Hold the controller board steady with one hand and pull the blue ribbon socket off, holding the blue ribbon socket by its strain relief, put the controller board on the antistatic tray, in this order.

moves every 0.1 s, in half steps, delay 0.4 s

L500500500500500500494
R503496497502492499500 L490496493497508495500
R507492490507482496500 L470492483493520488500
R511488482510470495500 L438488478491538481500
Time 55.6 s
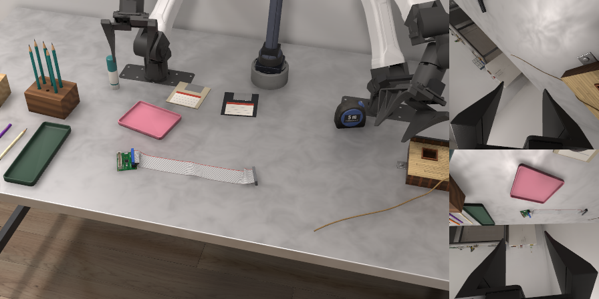C542 R445713568497569427600505500075 L590722512460562432585553499075

R512482474513462491500 L404482478486554475500
R508478465511454491500 L378470477481564474500
R506480458510448493500 L356462481474572474500
R500482450509444492500 L336458485470576475500
R495484440507438492500 L318456489466578475500
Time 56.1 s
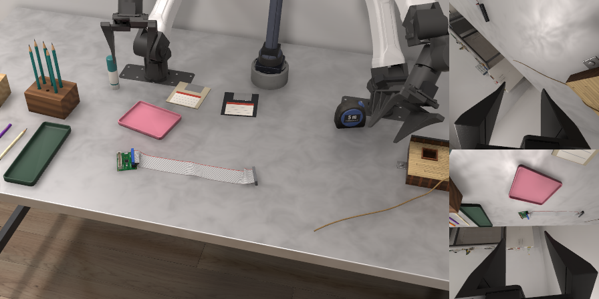C542 R445713567501572430600503505075 L584723512455564438585552491069

R487490432502436492500 L303456490462576479500
R479496423498432491500 L290456491459574482500
R472506419495430490500 L282460489456568487500
R466514415490430491500 L275464487455560491500
R463522414484432491500 L272476488455554497500
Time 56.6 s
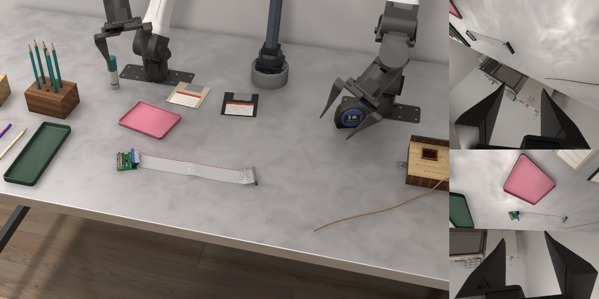C542 R443711558524577441594496533075 L551718513435566461573537442069

R462530416482436491500 L270486489456546500500
R465536421478440491500 L273502492460540503500
R466540423476444491500 L279518492461534505500
R469542426474448490500 L292534493465530506500
R474544432474452490500 L306548494469526508500
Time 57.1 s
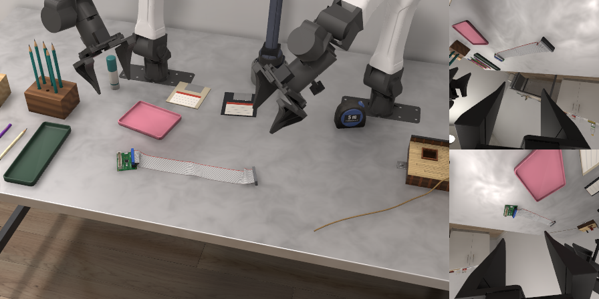C542 R437715544544576453579491560075 L516714515427565477547522414069

R476544439476458491500 L326558495472520509500
R478542446478466491500 L345564495475518507500
R482536455479474492500 L374560497479514506500
R483528464483480493500 L401550498
R488520471485486494500 L425536499486506506500
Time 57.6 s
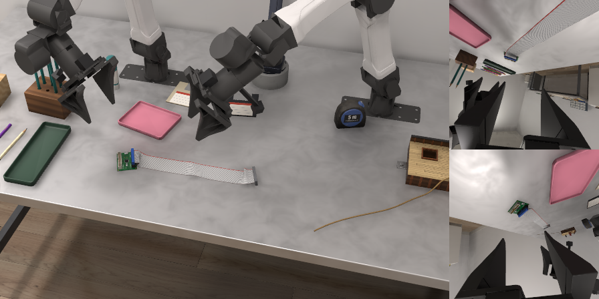C542 R430725531562569463557493582075 L476721516422560483526507404069

R492512479489490495500 L448522499
R494506484 L461510497490504505500
L470502495
L474500495
R498500491
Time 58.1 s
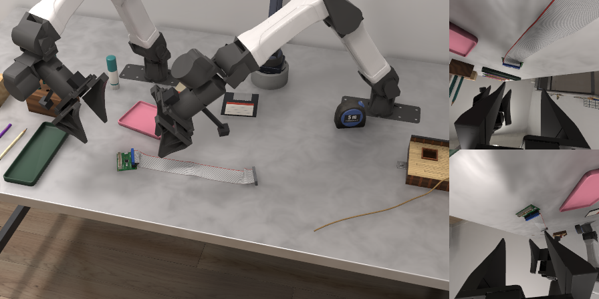C542 R427731526567566466547498588075 L461732517421559485520501402069

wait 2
L469510506497500503500
L454518516499498504500
L431528528498500506500
R498500493 L417540541498504506500
L421550544499504504500
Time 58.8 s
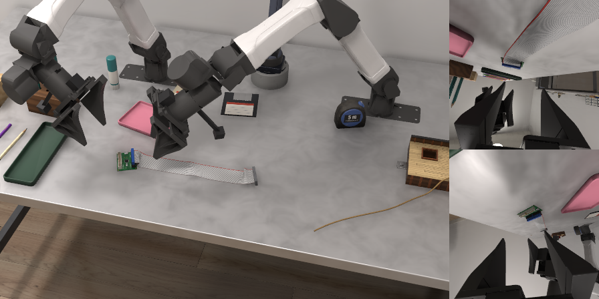C542 R427731525568565466545500589075 L459732517420558484519500402069

L432556534499504502500
L448554520
L459546505
L468532495
L473520492
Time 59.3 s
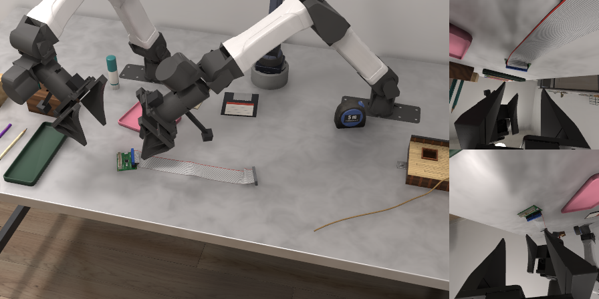C542 R427731525568565466545500589075 L450737522419557486516499401069

hold
L480504496
hold
L484504497499498504494
hold
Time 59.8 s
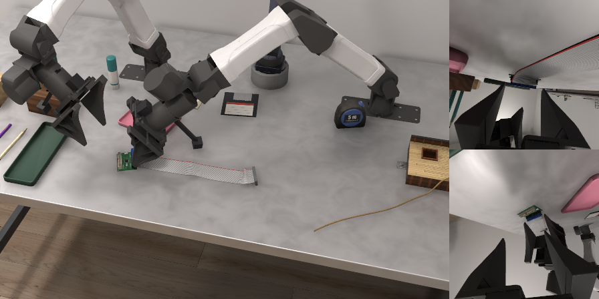C542 R427731525568565466545500589075 L445744523420558487515499401069

hold
hold
hold
hold
L488510499499498502475
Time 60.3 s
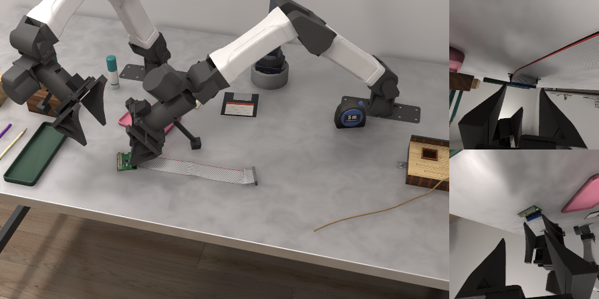C542 R427731525568565466545500589075 L445743523419557487515499401063

hold
hold
hold
hold
hold
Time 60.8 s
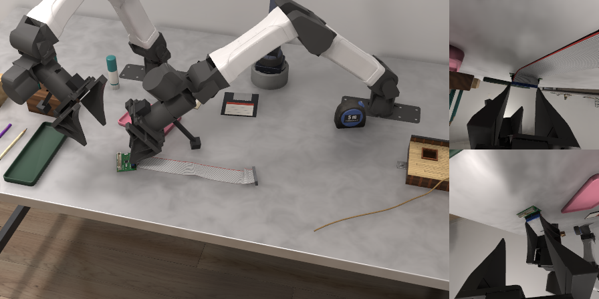C542 R427731525568565466545500589075 L445743523419557487515499401047

R509500490492498498500 L498516506501514496500
R518502487487494502500 L507520510502530492500
R531510486489494501500 L512514510502544492500
R541518489492496500500 L514510510504554493500
R550518487492494498500 L520510497504556495500
R551512483492494500500 L521514485504556495500
R551510483492494500500 L520522483503552497500
R549508483492494498500 L515530486503548497500
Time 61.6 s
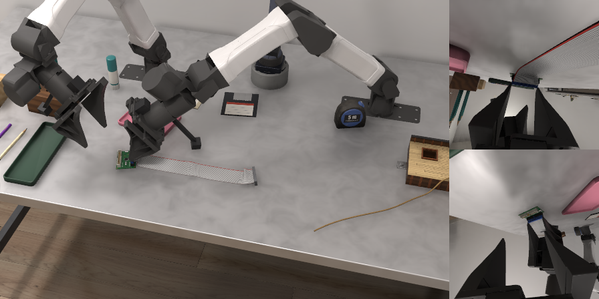C542 R429733524569565467544500590075 L445743524419558494506499400047

R544506486492494498500 L512536495503542497500
R535500487494496498500 L508536502503534497500
R526496491494498498500 L507532506503528497500
L505524506
R514490494494500498500
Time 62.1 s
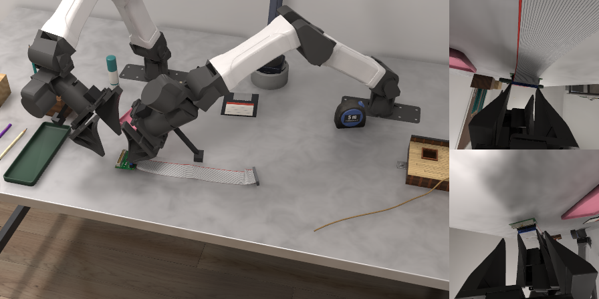C542 R438739524571564471538500592075 L446742520420558515480498402047

L503516497
hold
L504518495
hold
hold
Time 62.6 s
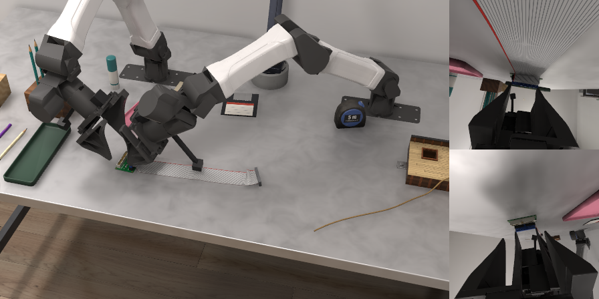C542 R440740523571564472537500593075 L447743521422558524470499405047

R516510494497500495500
R521534492500500494500
R530552490502498492500
R534562491504498493500
R531564492507498492500
R526558497
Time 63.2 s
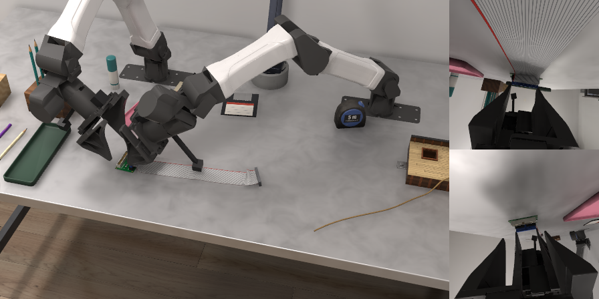C542 R440741523571564472537500593075 L447743521422558524469499405047

R520542497
R515530498504502495500
hold
R515520500504500495500
hold
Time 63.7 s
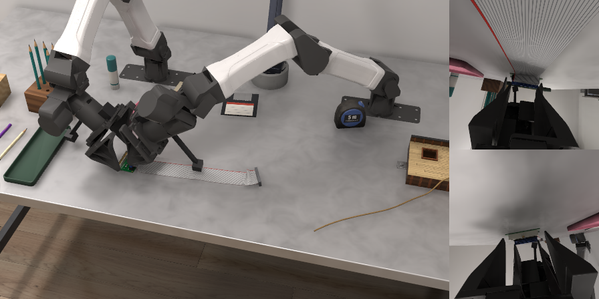C542 R444749522573564474535498594075 L447743521422558524469499405047

hold
R515520500502500494467
hold
hold
hold
hold
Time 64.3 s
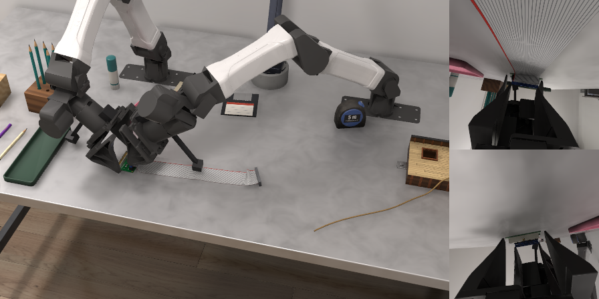C542 R444749522573564474536498593073 L447743521422558524469499405047

hold
R511486499501500496500 L503482503504504501500
R508458494496500499500 L501450502503504503500
R507444492 L501434502503504505500
R499448489494500505500 L498422501502504509500
R469494499497496518500 L492414493502498513500
R440552514503492532500 L488406490506494516500
R418588524508488544500 L489384486511490520500
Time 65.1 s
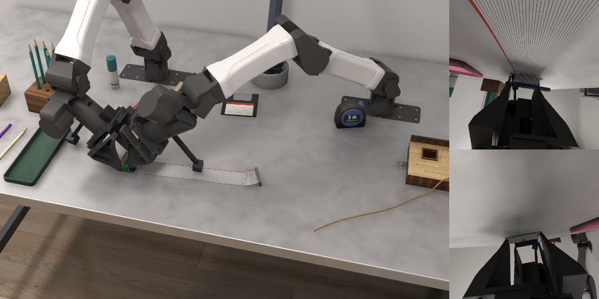C542 R445748522574562474536497593059 L447742520423559524470499405047

R404606530510482553500 L488358484514486525500
R403608532512484553500 L486354483
R403606532514488552500 L487352482507492527500
R405602539526504547500 L483352474489504532500
R409598547540520543500 L480352467472516538500
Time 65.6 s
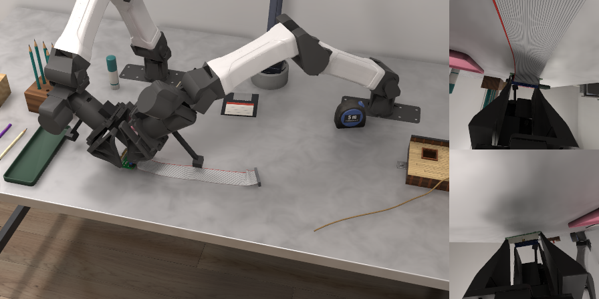C542 R443747521572564474535500594059 L447740520422558523471500404047

R410598551546528541500 L479352465464522539500
R412598553549530539500 L477352464461524541500
R413596554546526541500 L479352465465520540500
R413594554540516543500 L478354467475512536500
R423582544524500540500 L488374476494498527500
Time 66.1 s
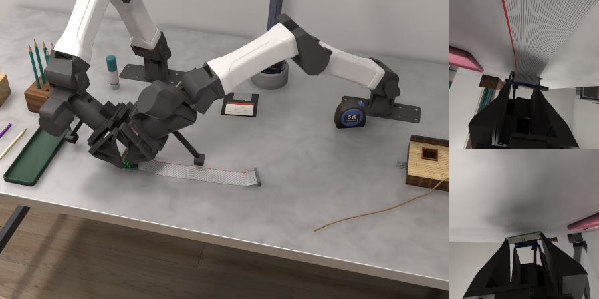C542 R443748521572564474535499594059 L447740519422559523472500404047

R420582539512486545500 L494408492514486515500
R418582537507480548500 L496436505525484507500
R424578532506480545500 L499452510526486503500
R445560524507488533500 L505472512519492499500
R469538512507496519500 L513494512508498494500
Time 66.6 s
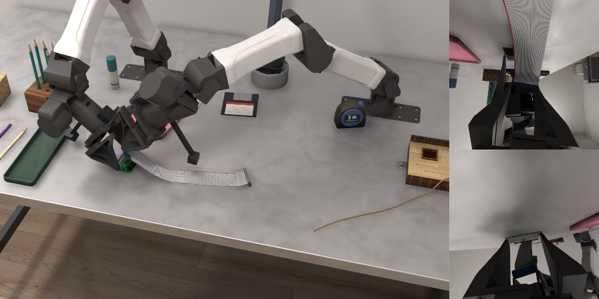C542 R442750522570566473539495592059 L445728516417552521467487406047

R495516503503500505500 L519516512501504490500
R515498492500502494500 L527536514498506485500
R519494491500504492500 L526538512498506485500
L524536509
hold
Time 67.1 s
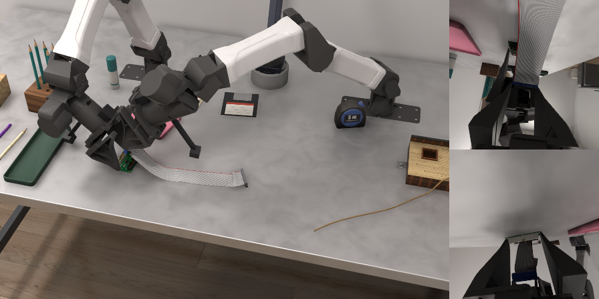C542 R442750522570566474534500594059 L446728517418552522472496404047

L513514504
hold
hold
hold
R487476509498498501500 L510492488499492498500
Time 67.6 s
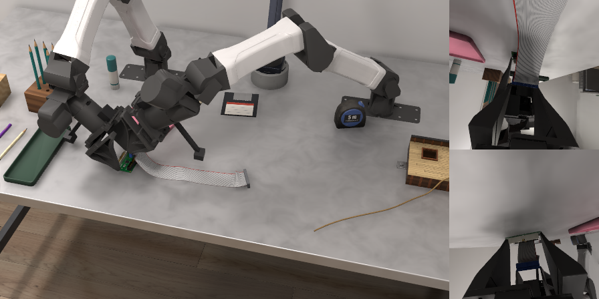C542 R443749522572565474536498593059 L448732519421556524470498405047

R464454529498496506500 L511484478498480499500
R450438556498500506500 L506490485497472495500
R443426581498504506500 L502500499497464489500
R452424607498510508500 L495516509497456482500
R478430627496512507500 L489534518497452474500
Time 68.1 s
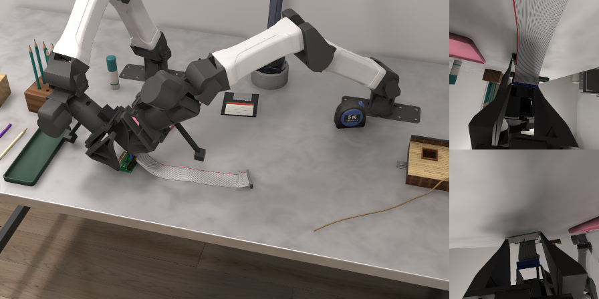C542 R442749523572565474536497593059 L449733518421557523471498404047

R517454640498512506500 L478540531497450474500
R548476641501514504500 L473544534497450476500
R575492622500514500500 L469548526495456480500
R590500597499514498500 L478560519497464482500
R587504567499510498500 L491572508
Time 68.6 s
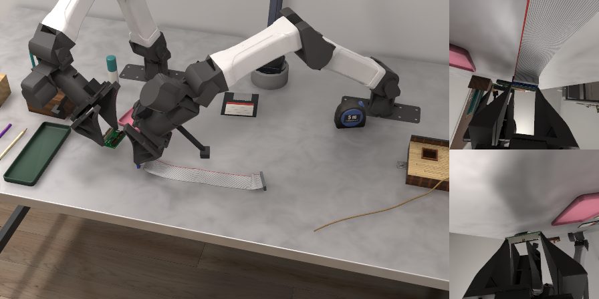C542 R433739535568566467542501591059 L450739519425565510487501401047

R574506538497506497500 L500574500
R556504514 L506562495
R539504501 L504548495502490492500
R526504497497502497500 L505546497
L504546499
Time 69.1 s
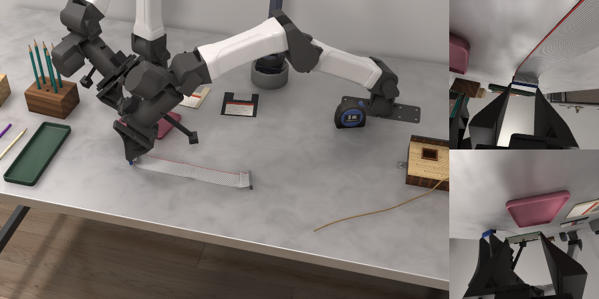C542 R447737557566566464548500588059 L444743524429570495505498400047

hold
R509498496
hold
hold
R502502509495500503500 L504546501500496492515
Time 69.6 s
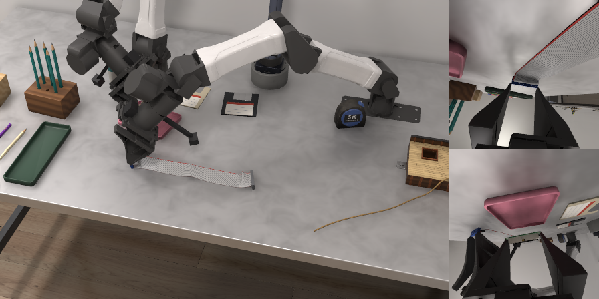C542 R452738558566566464548500588059 L444745524430571493508499400047

R494510515496498507500
R491528516
R490548514498498506500 L504532501502498494500
R492562512501498502500 L504484501501498498500
R495566511504498501500 L508432502499500502500
R495558509504498501500 L527394506
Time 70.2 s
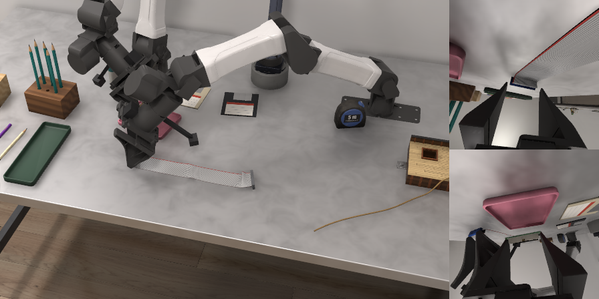C542 R452739559565566463548501588059 L444746523430571493509499400062

R494546505 L549362512
R493534502499498504500 L570352518498500506500
R493526502 L579356521
R495520503 L565388519
R495518503501500502500 L538432511
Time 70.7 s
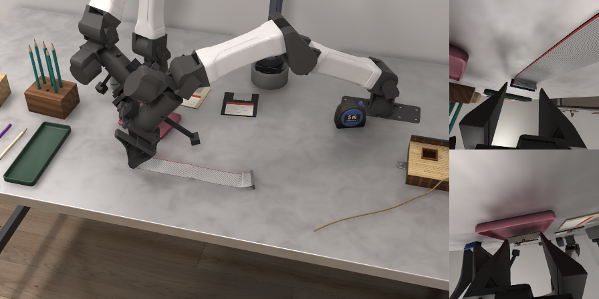C542 R453747562566566465548498588059 L446745523432573493509499400062

hold
hold
R496518505501500502510
R496518505501500502508 L502500501
hold
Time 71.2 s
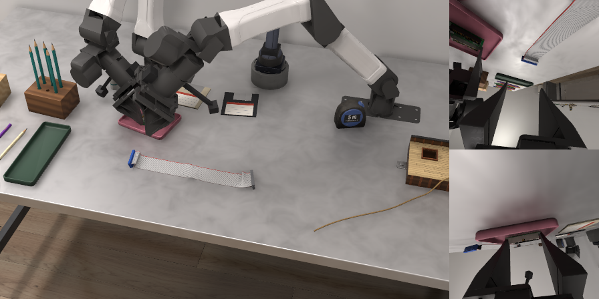C542 R452749561566566465547499588059 L456724526430571492509498400062

R496518507
hold
hold
R496514507
R496494505
R498470506502500501500
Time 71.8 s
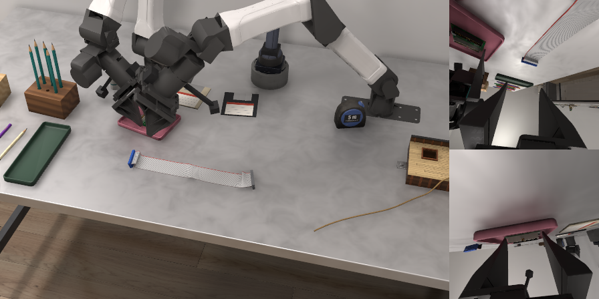C542 R453749561567565464548500588067 L457726527430571493509498400062

R498444508
R493420510501500502500
R489404516
R490402528
R496416543
R500432550
R504454545
hold
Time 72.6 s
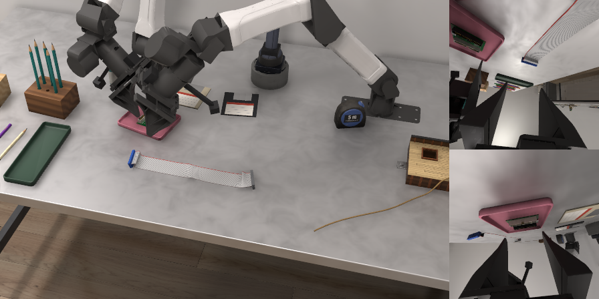C542 R451738561565566462549502587067 L457726527430571493509498400062

R504482522
hold
hold
hold
hold
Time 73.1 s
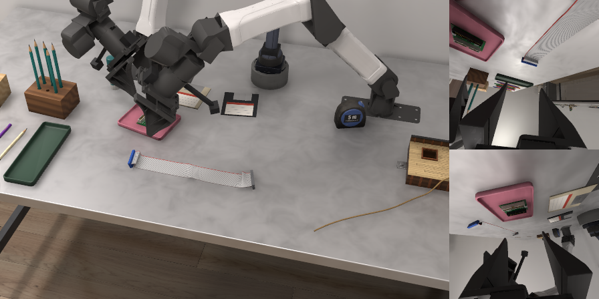C542 R451730566567565464549498587067 L457726527430571493509498400062

hold
hold
hold
hold
hold
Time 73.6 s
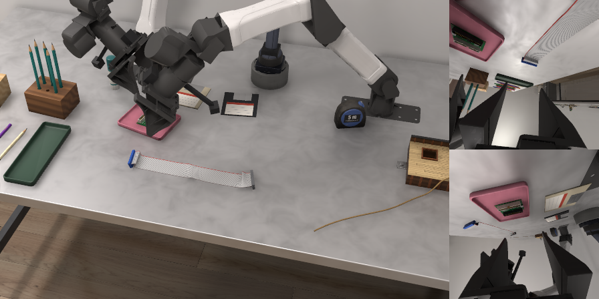C542 R452730567568565465548497588067 L457726527430571493509498400062

hold
hold
hold
hold
hold
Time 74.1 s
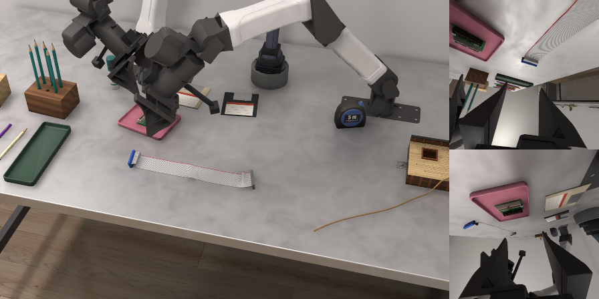C542 R452730567568565465548497588067 L457726527430571493509498400062

done
